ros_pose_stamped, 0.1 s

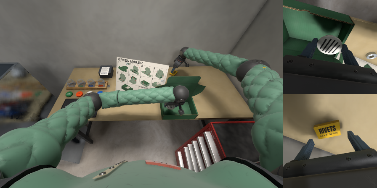R 998 -370 63, 15 15 -98, -73 68 0, 94. L 544 -228 120, 24 0 -97, 3 100 0, 67. Base. Head -2 52. Camera 142 -8 791, 61 -2 -79, -4 -100 0
right_pose: {position: {x: 0.9975, y: -0.3703, z: 0.0630}, orientation: {x: -0.396, y: 0.912, z: 0.040, w: 0.098}}
right_gripper: {position: 0.0941}
left_pose: {position: {x: 0.5438, y: -0.2280, z: 0.1202}, orientation: {x: 0.014, y: 0.993, z: 0.000, w: 0.119}}
left_gripper: {position: 0.0667}
base: {forward: 0.0000, left: 0.0000, turn_left: 0.000}
head: {pan: -0.036, tilt: 0.907}

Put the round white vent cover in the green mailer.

right_pose: {position: {x: 0.9977, y: -0.3702, z: 0.0635}, orientation: {x: -0.396, y: 0.912, z: 0.040, w: 0.098}}
left_pose: {position: {x: 0.5384, y: -0.2981, z: 0.1145}, orientation: {x: 0.014, y: 0.993, z: -0.003, w: 0.121}}
left_gripper: {position: 0.0639}
base: {forward: -0.0001, left: 0.0000, turn_left: 0.000}
